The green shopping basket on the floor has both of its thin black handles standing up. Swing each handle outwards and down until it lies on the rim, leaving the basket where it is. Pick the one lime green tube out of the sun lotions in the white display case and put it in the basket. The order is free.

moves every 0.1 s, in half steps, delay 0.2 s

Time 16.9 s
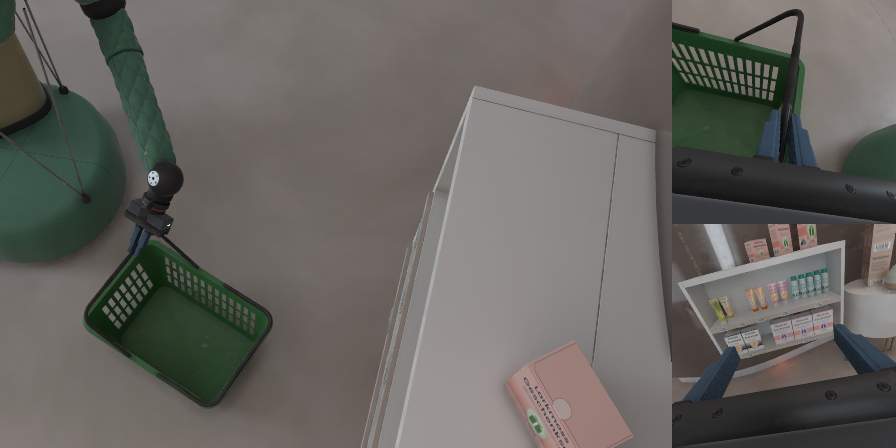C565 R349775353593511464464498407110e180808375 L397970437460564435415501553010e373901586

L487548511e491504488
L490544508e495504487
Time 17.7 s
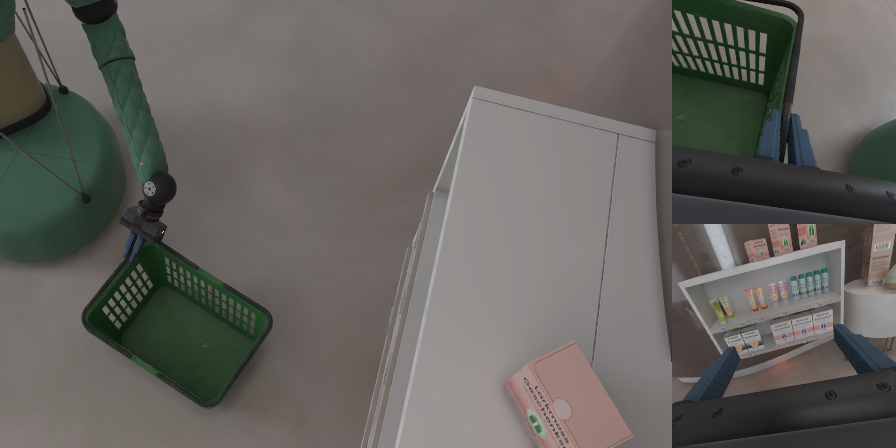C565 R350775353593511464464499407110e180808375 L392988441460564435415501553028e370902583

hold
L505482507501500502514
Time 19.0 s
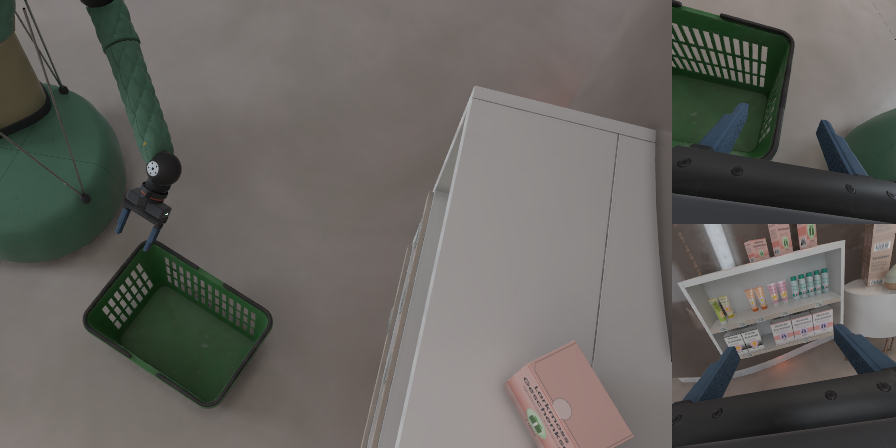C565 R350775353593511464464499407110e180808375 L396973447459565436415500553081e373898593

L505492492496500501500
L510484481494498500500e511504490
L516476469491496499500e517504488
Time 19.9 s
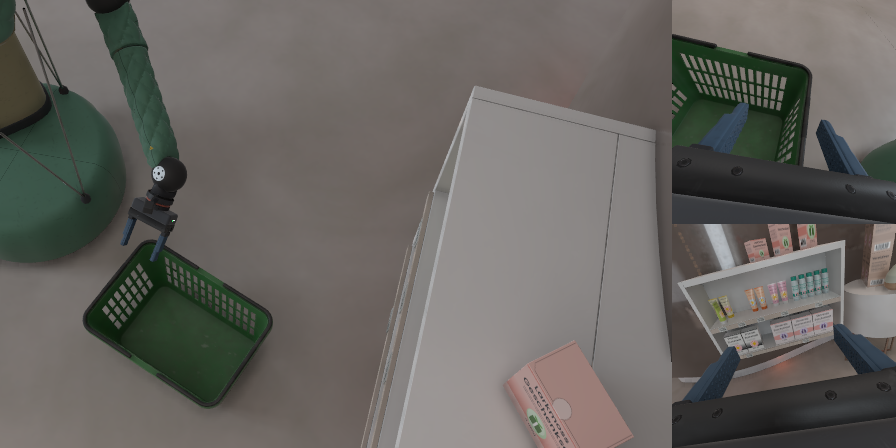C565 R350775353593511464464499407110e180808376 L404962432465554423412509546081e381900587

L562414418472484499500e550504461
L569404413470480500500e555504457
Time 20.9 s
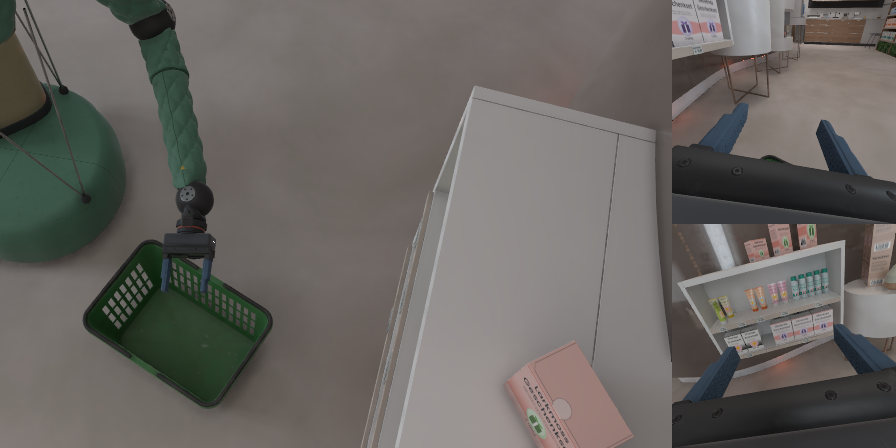C565 R350775353593511464464499407110e180808376 L445909389500506400402521501081e415897564

L607372455476468511500e570476441
L612376462481466511500e570470441
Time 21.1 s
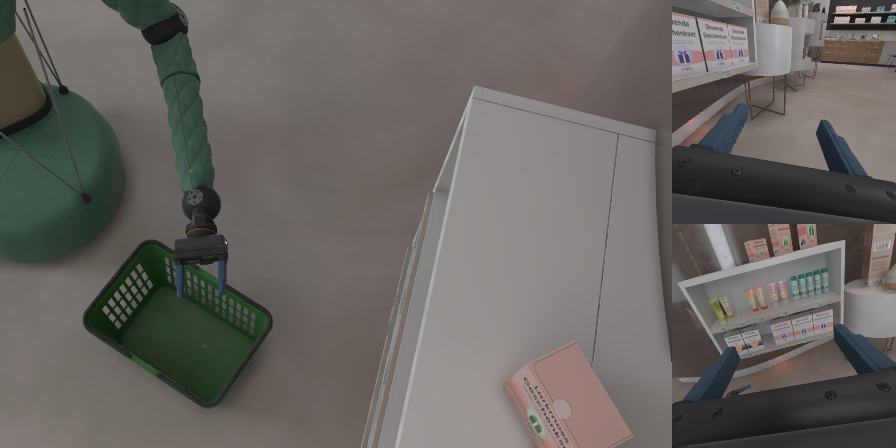C565 R350775353593511464464499407110e179808376 L457895383512496401402517488081e423895559

L614374469481464513500e574464439
L607388478485466516500e571462444
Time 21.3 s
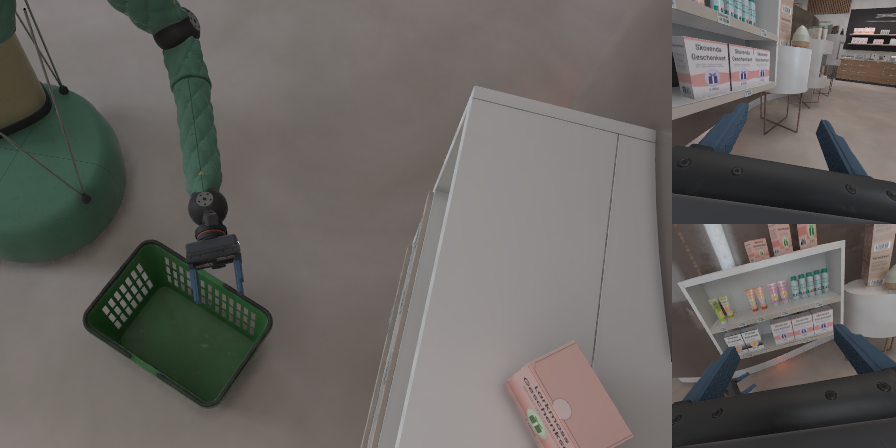C565 R350775353593511464464499407110e179808376 L469882378524489404404512475081e431891553

L607394484489466517500
L607398491492464518500
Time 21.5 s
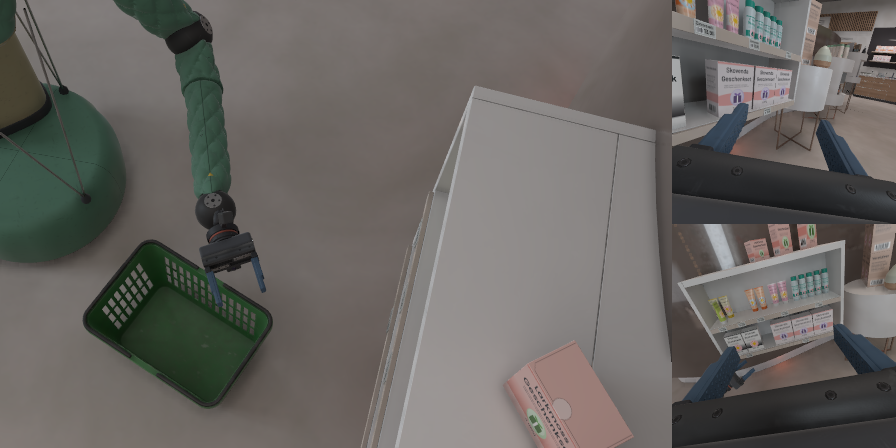C565 R350775353593511464464499407110e179808376 L480870375537485408408505462081e439887548

L599410498494466519500e565450451
L595414504499468520500e568444454
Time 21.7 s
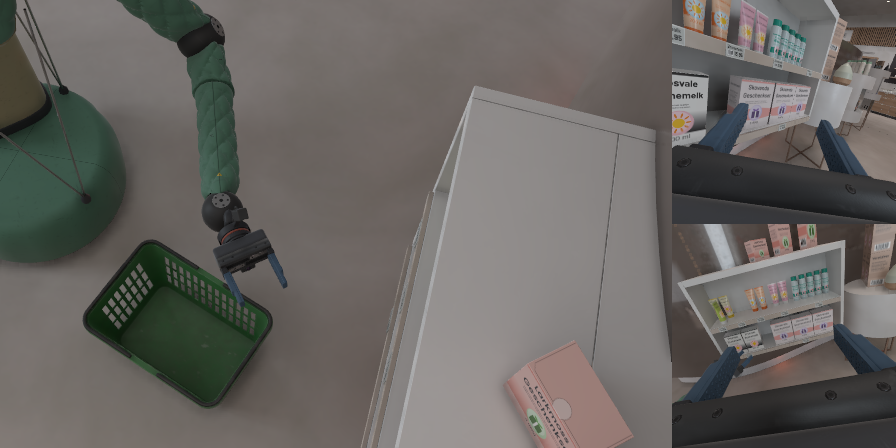C565 R350775353593511464464499407110e179808376 L492858374549484414413498451081e447882543

L591418510501468521500e567440456
L581428513504468522500e562440458
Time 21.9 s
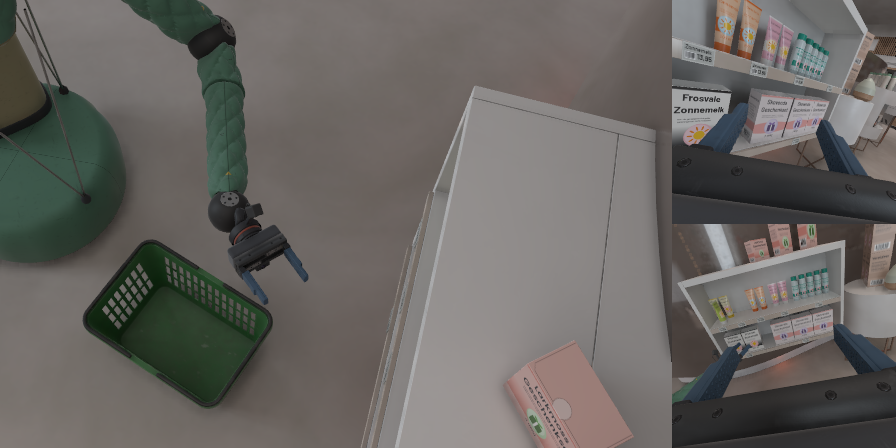C565 R350775353593511464464499407110e179808376 L503849373560487421420491440081e454876539

L574434518506470523500e558438460
L568440522511472524500e555436465
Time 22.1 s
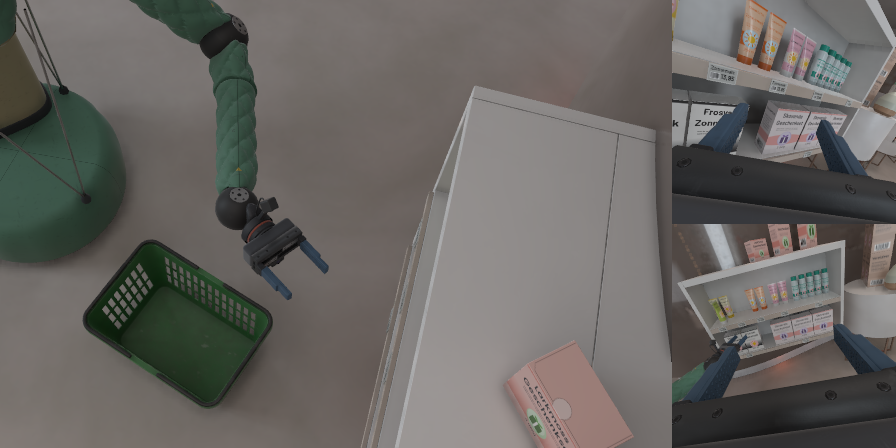C565 R350775353593511464464498407110e179808376 L514840375572494431431484429081e461869535

L558448526513474523500e550438469
L551450530513476523500e547438472
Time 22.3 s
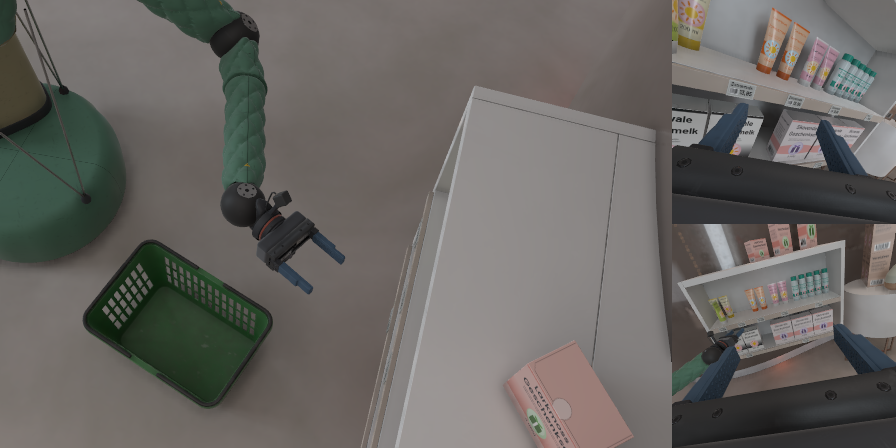C565 R350775353593511464464499407110e179807376 L522833377579503439440481422081e468862533

L544454533515478522500e544440475
L536454536515478522500e540440477
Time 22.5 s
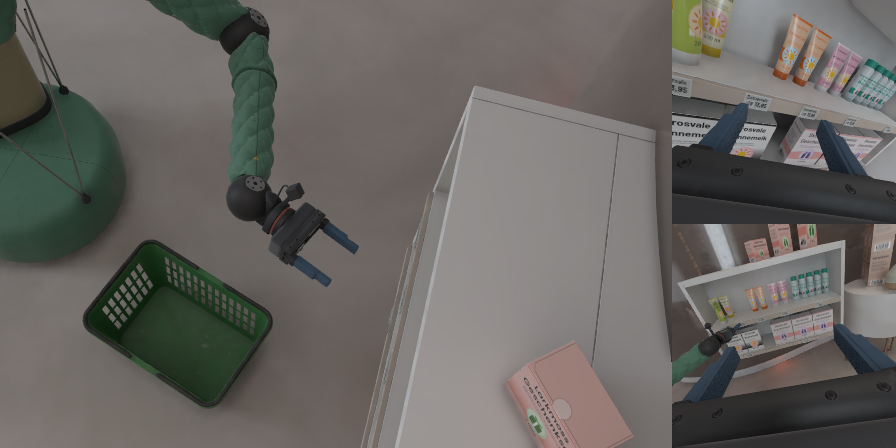C565 R350775353593511464464498407110e179807376 L526829379583510445447480418081e473856531

L528460537516480522500e537442478
L525460540516482522500e534444481
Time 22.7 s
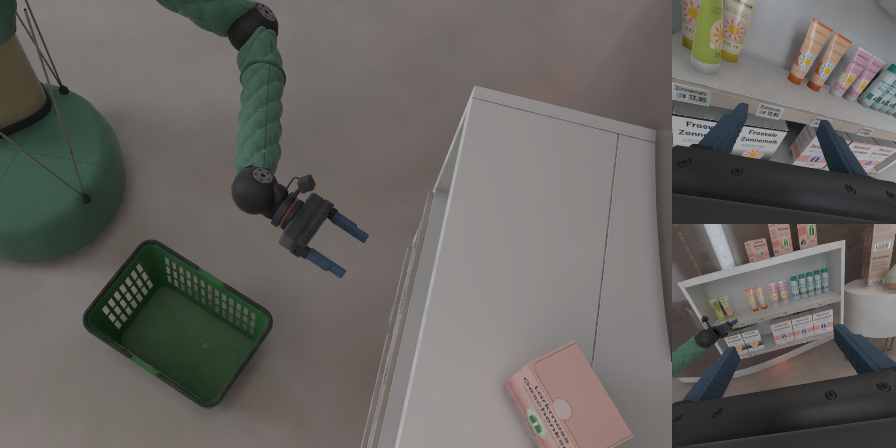C565 R350775353593511464464498407110e179807376 L531824383586522454458481411081e478849529

L519464540516484522500e528450483
L515466541518486521500e525452487
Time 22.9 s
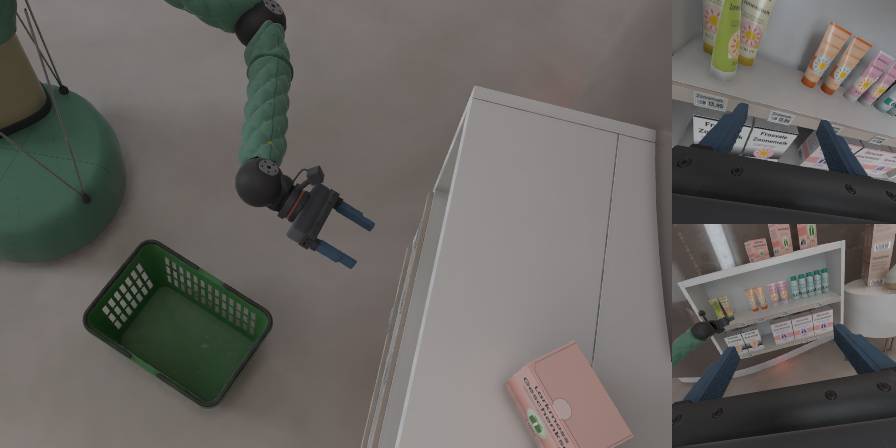C565 R350775353593511464464498407110e179808376 L534821387587529460463483409081e481843528

L510468539517488517500e523454487
L505472537514490516500e519460489
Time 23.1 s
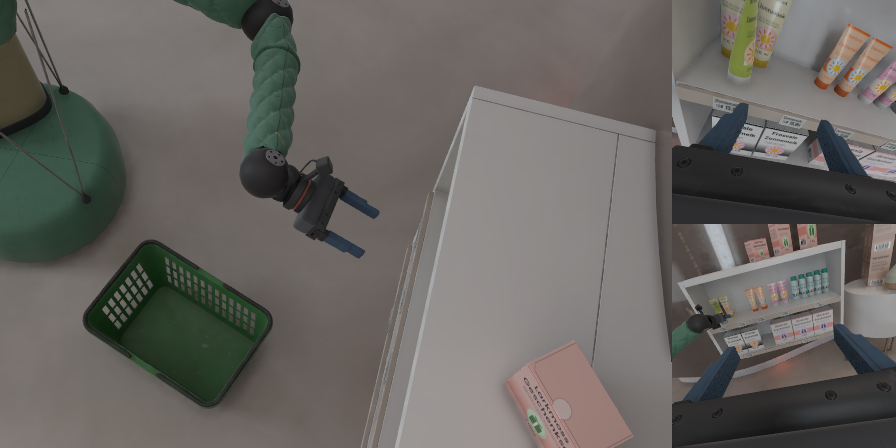C565 R350775353593511464464498407110e179807376 L535817391586538467470486406081e485837528

L504472535514490516500e517464489
L502474533512492515500e513468489
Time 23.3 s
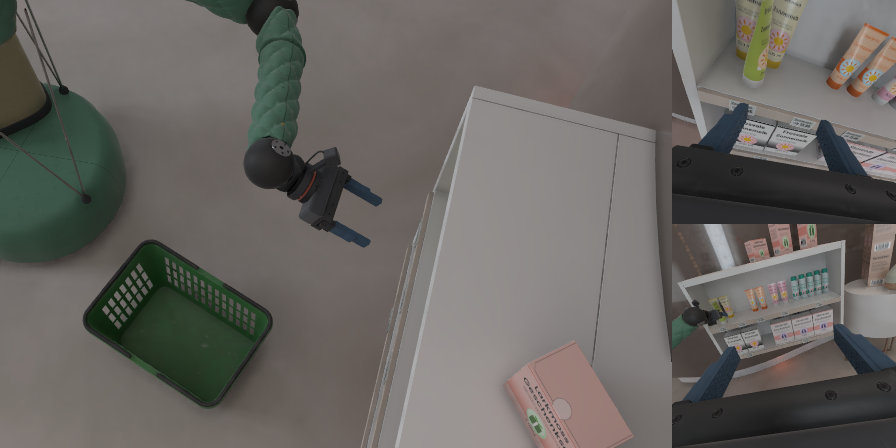C565 R350775353593511464464498407110e179807376 L536815395585545473475490404081e487833528

L501476532511492513500e512472491
L499480528510494511500e509476490
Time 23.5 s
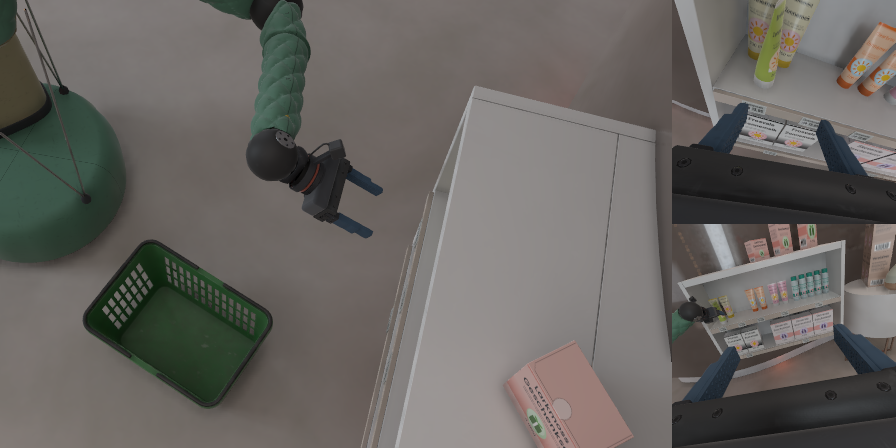C565 R350775353593511464464498407110e179807376 L537812398583551478478493403081e489829528

L497484522509496507500e507482491
L498486518506496506500e505486490
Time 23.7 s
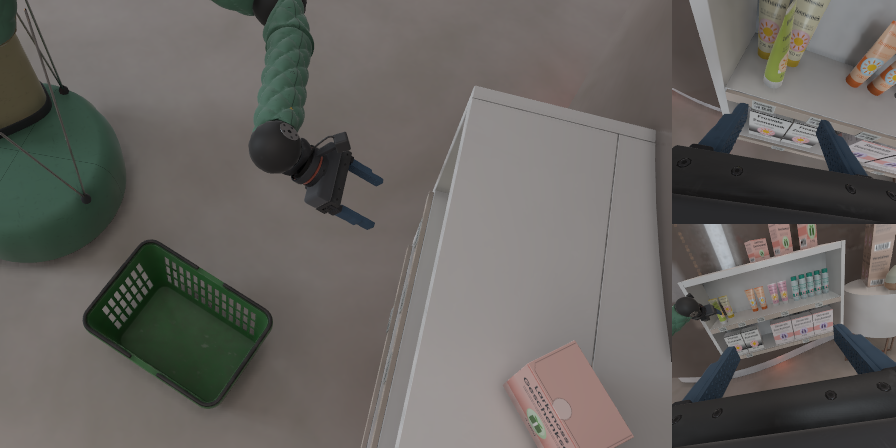C565 R350775353593511464464498407110e179808376 L537810401581556482481496402081e490826528

L498488513504496505500e502490489
L499492509503498503500
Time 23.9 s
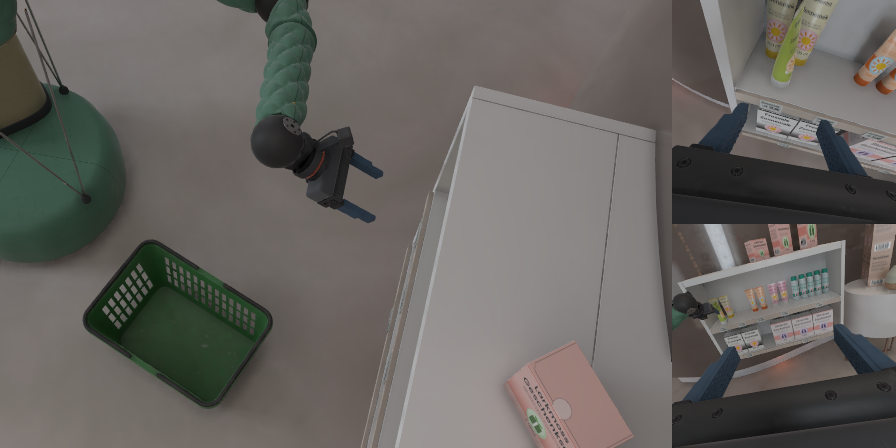C565 R350775353593511464464498407110e179808376 L536809403580558485482499402081e491824528

L498494505
hold
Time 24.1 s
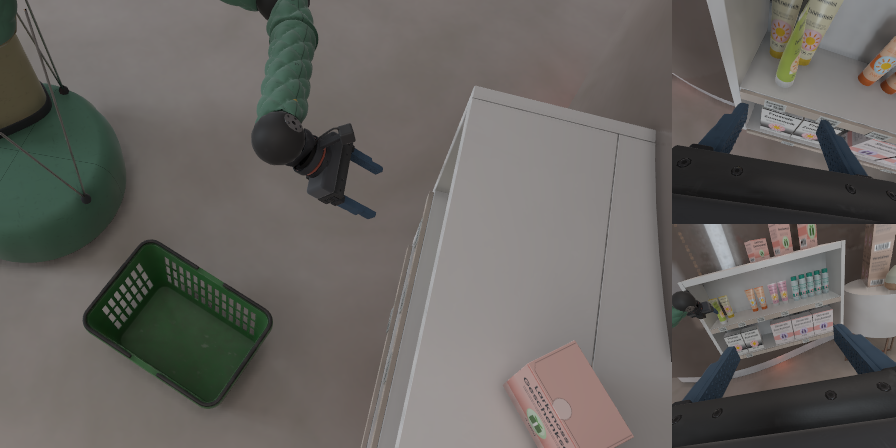C565 R350775353593511464464498407110e179807376 L536808404579560487484500401081e491823528

L499496503
hold
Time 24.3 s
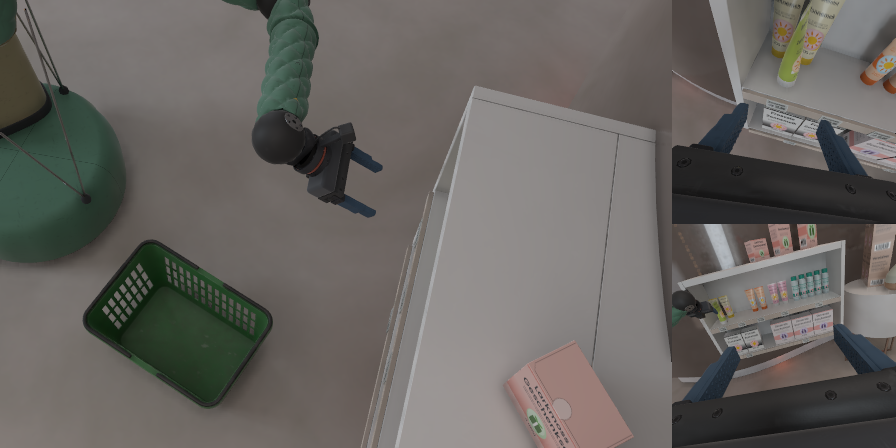C565 R350775353593511464464498407110e179807376 L536808405579560487484500401081e491823528

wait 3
L498496501
hold
hold
L516502498
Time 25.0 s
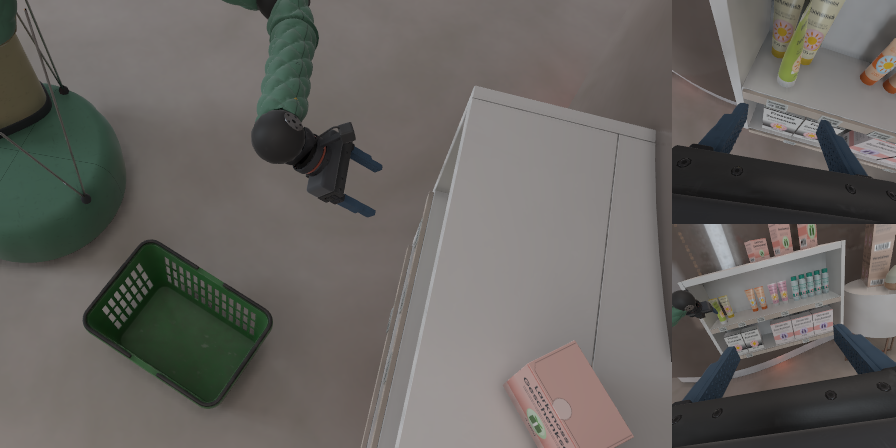C565 R350775353593511464464498407110e179807376 L536807405579560487484500401081e491823528

L537510495
L557518492
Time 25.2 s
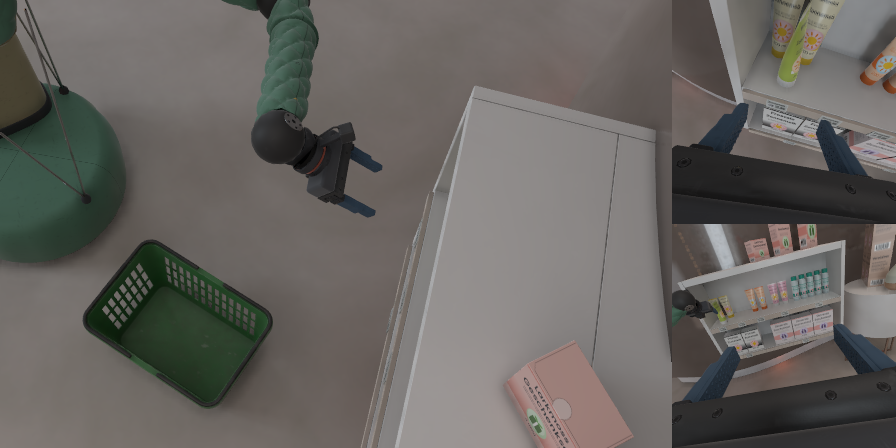C565 R350775353593511464464498407110e179807376 L537808404579560487484500401081e491823528

L570522487
L577524485498500501500
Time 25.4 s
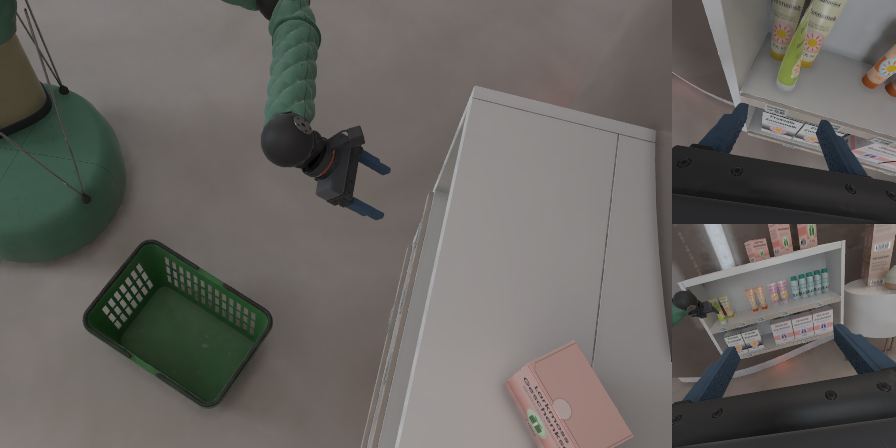C565 R350775353593511464464498407110e179807376 L543810403579560487484500401081e491823528

L576524485
L572520487500502500500
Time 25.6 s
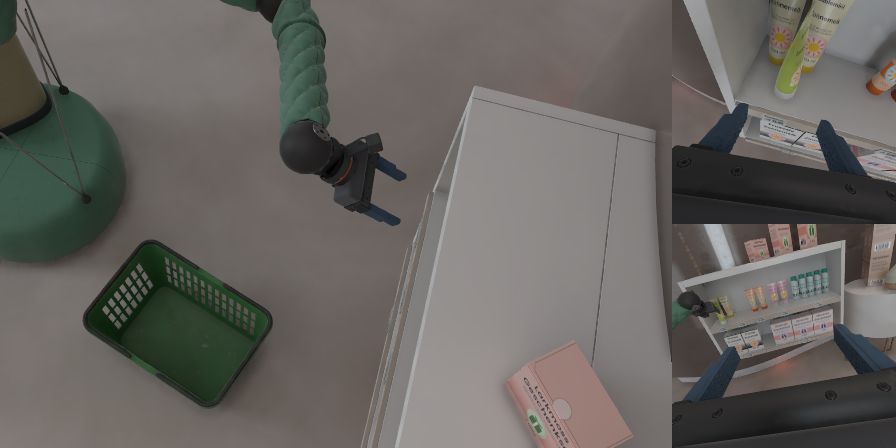C565 R350775353593511464464498407110e179807376 L554814401579560487484500401081e491822526

L566514489500502500500
L560508491
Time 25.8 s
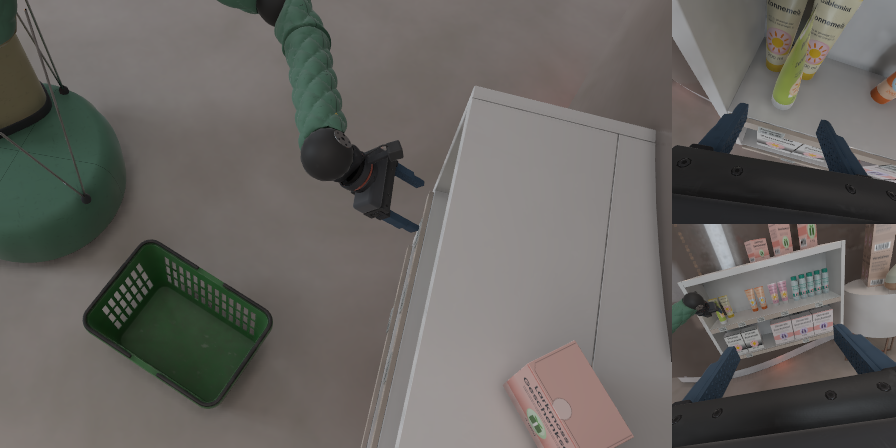C565 R350775353593511464464498407110e179807376 L562816400578561487483500401081e491822525

L554506491
L552504492
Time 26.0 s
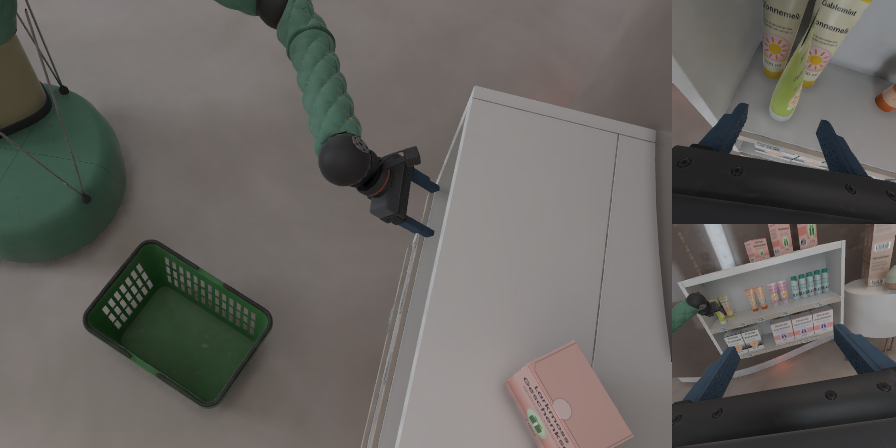C565 R350775353593511464464498407110e179807376 L568817399578561487483500401081e491821523

L550502492
L544498492
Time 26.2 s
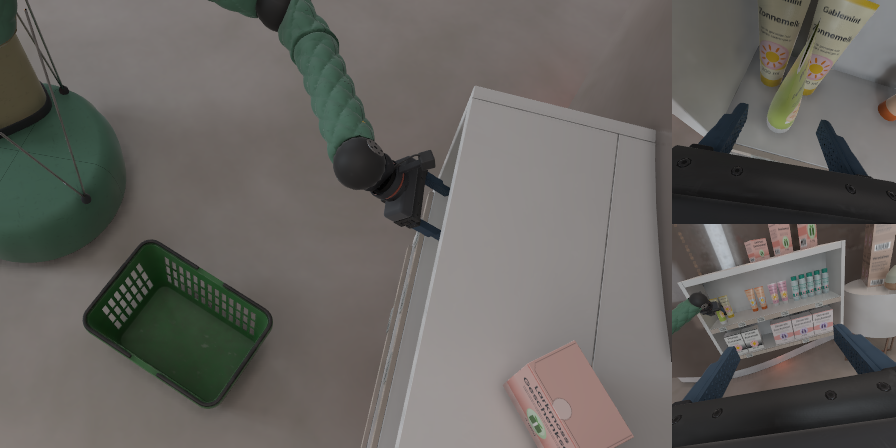C565 R350775353593511464464498407110e179807376 L573818398578561487483500401081e491820520

L532498495
L516498498
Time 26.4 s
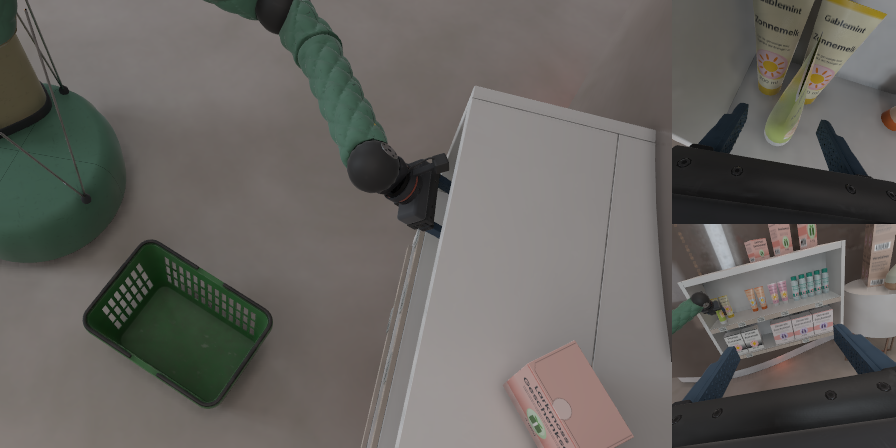C565 R350775353593511464464498407110e179807376 L578819397578561487483500401081e491819518

L504496501
hold
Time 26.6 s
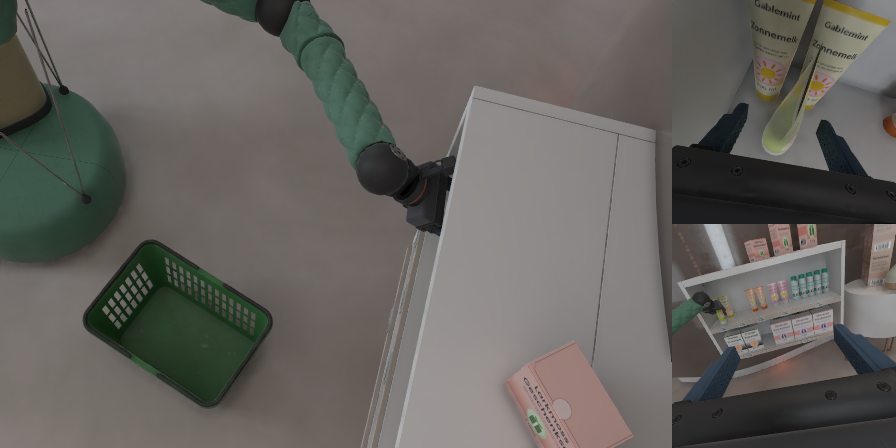C565 R350775353593511464464498407110e179807376 L580819397578561487483500401081e491819517

L499496503500500500460
L499496503500500500460
L499496503500500500460
hold
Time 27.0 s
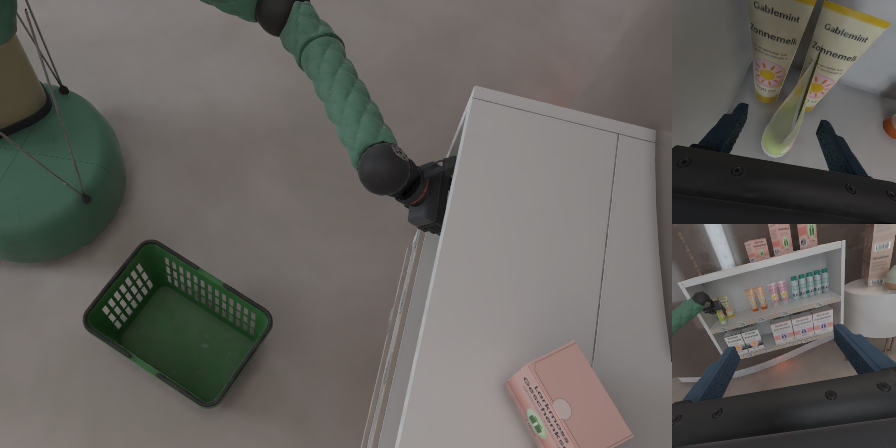C565 R350775353593511464464498407110e179807376 L580819397578561487483500401081e491819517

L498496501500500500460
L498496501500500500466
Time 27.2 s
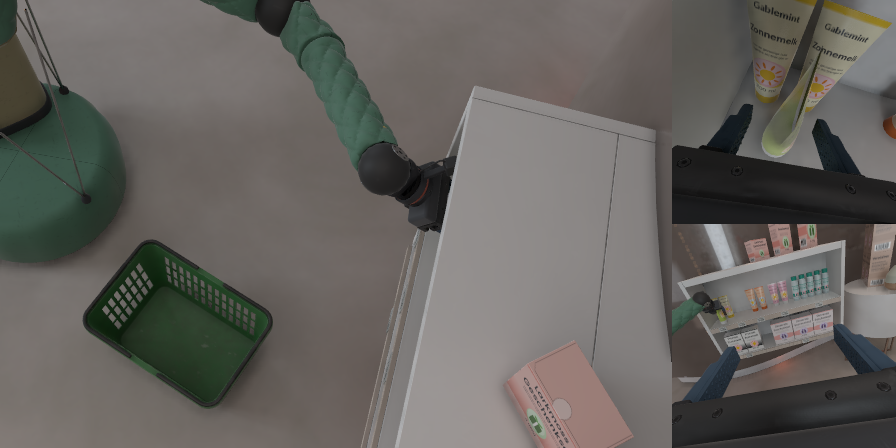C565 R350775353593511464464498407110e179807376 L580819397578561487483500401049e491819517

hold
hold
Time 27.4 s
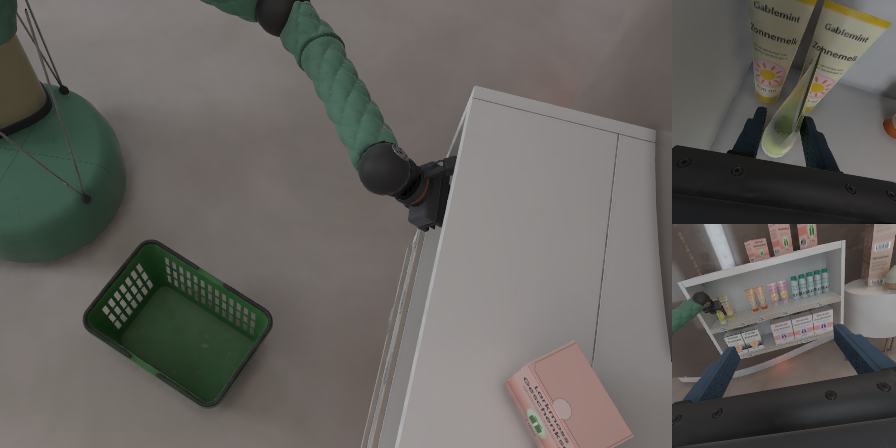C565 R350775353593511464464498407110e179807376 L580819396578561487483500401034e491819517

L497494503
L491490503
L484484504
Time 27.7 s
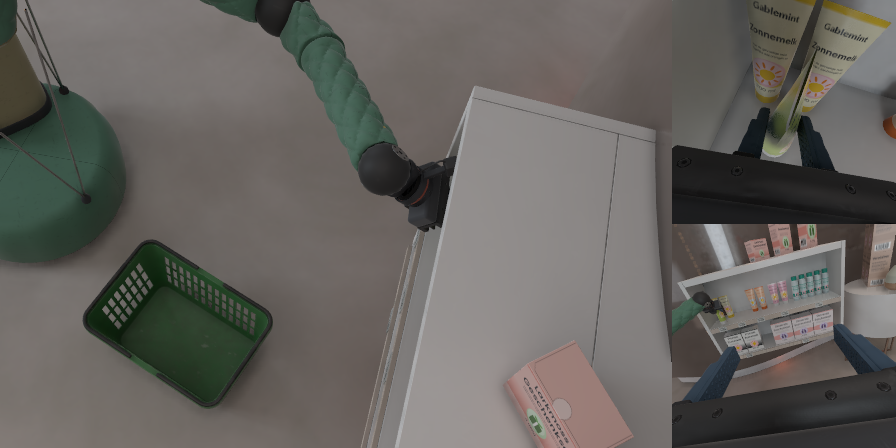C565 R350775353593511464464498407110e179807376 L580819397578561487483500401034e491819517

L482480504
L482480504
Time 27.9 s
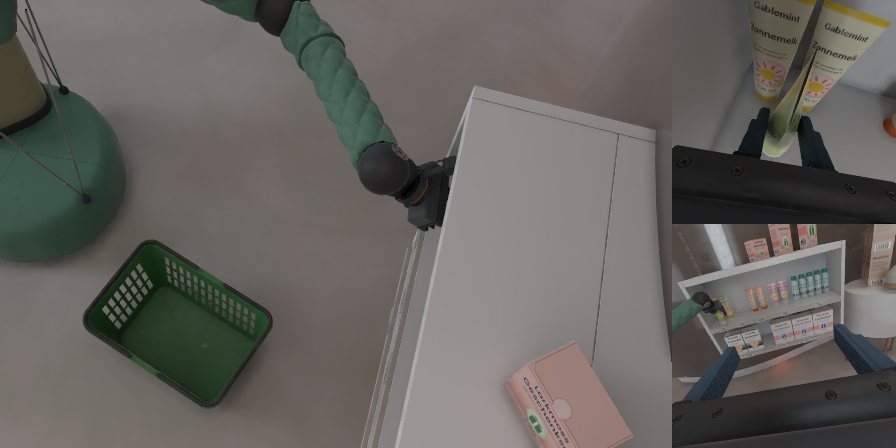C565 R350775353593511464464498407110e179807376 L579818397578561487483500401034e491819518

hold
hold
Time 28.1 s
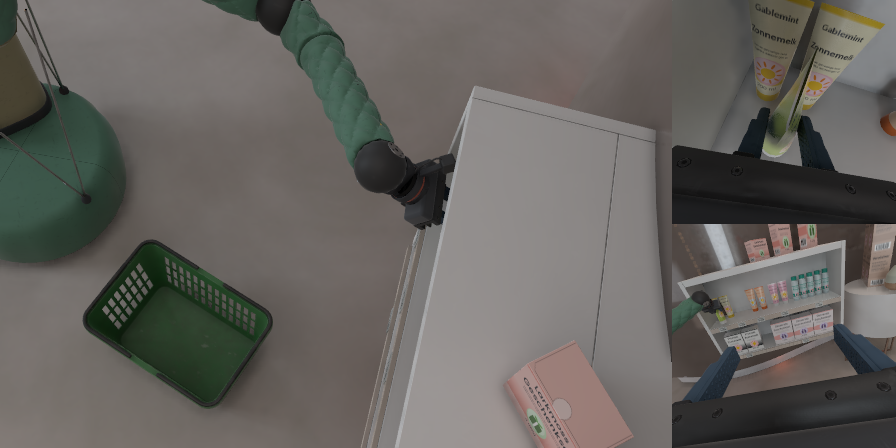C565 R350775353593511464464498407110e179807376 L578816397578561487483500401034e492818518

L498494501
hold
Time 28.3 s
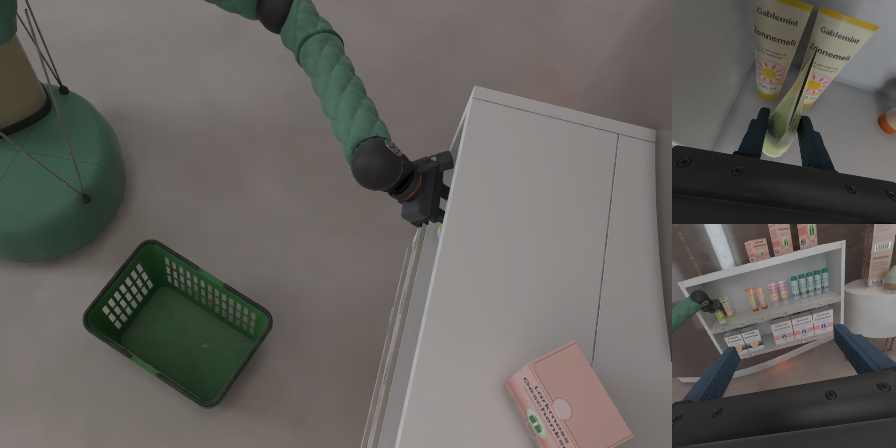C565 R350775353593511464464498407110e179807376 L577816397578561487483500401034e492818518

hold
hold
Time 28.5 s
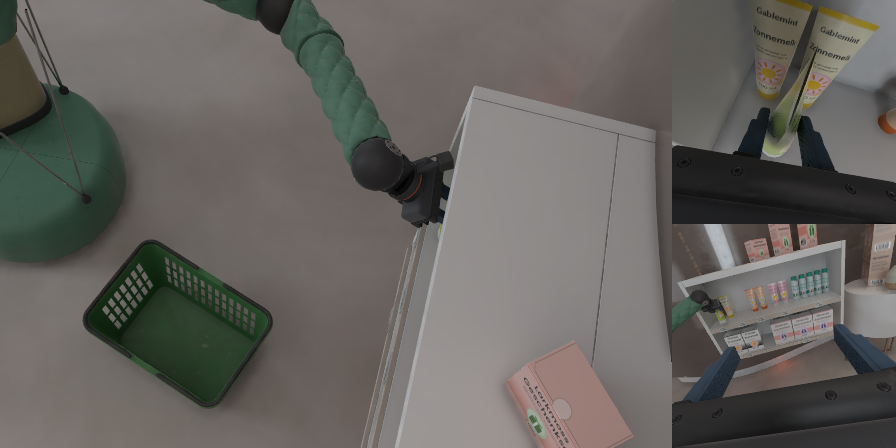C565 R350775353593511464464498407110e179807376 L577816397578561487483500401034e492818518

hold
L496496501
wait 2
L498494501
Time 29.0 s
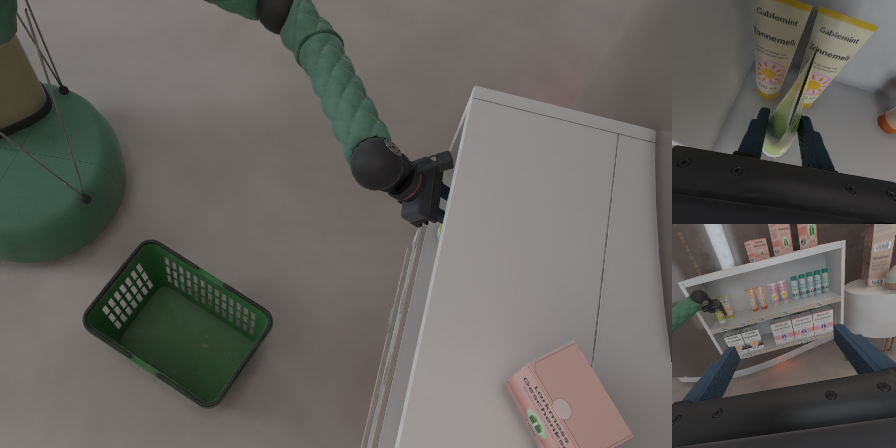C565 R350775353593511464464498407110e179807376 L577816397578561487483500401034e492818518

hold
L487494505499500498500
L467496510
L442496515
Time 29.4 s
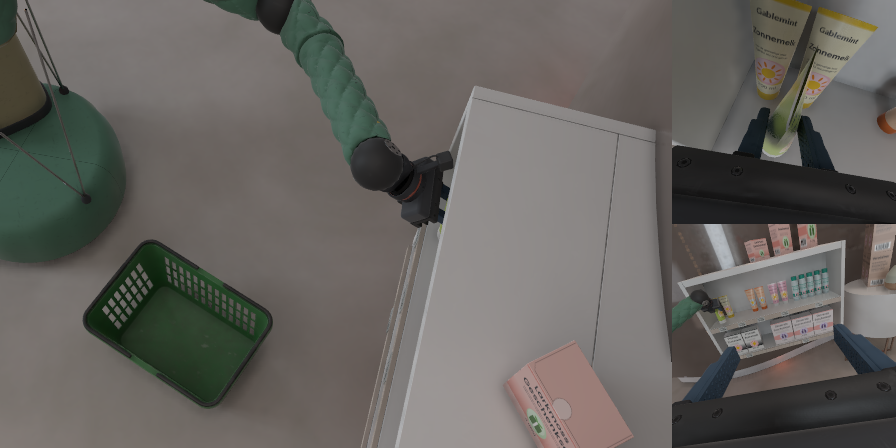C565 R350775353593511464464498407110e179807376 L577816397578561487483500401034e492819519

L416496520
L400496524
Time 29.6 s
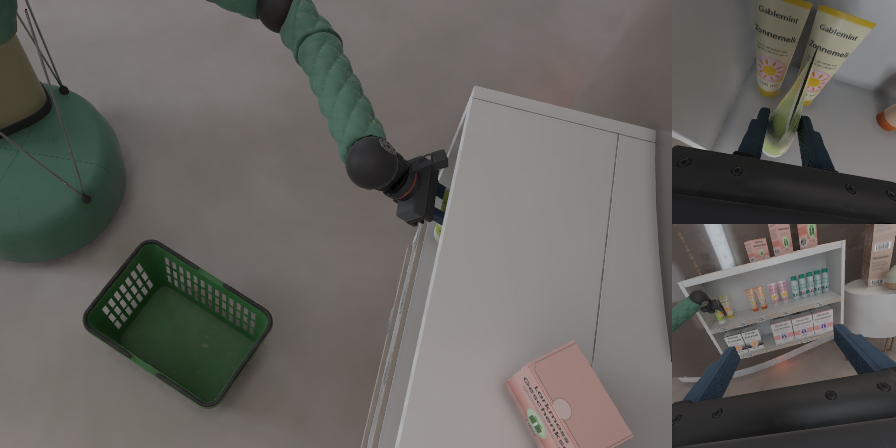C565 R350775353593511464464498407110e179807376 L572816398579560486483500401034e492820522

L393498526
L392508524500500500500
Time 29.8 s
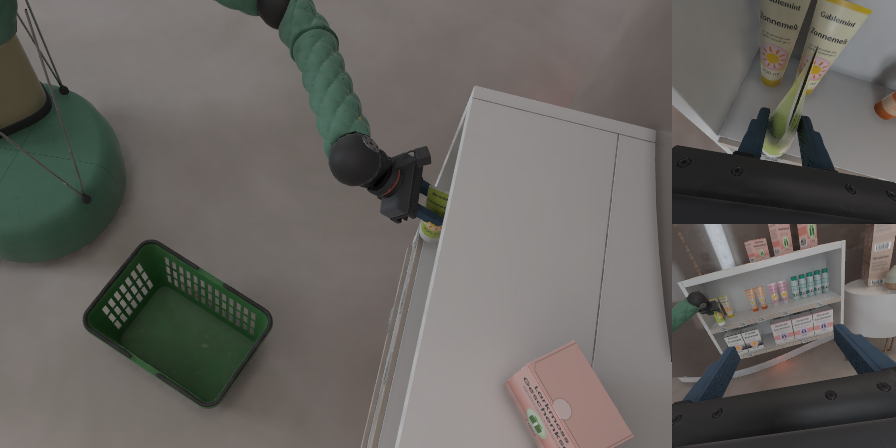C565 R350775353593511464464498407110e179807376 L563815400579560486483500401034e492821526

L394522519500502500500e487534517
L402540512500504500500
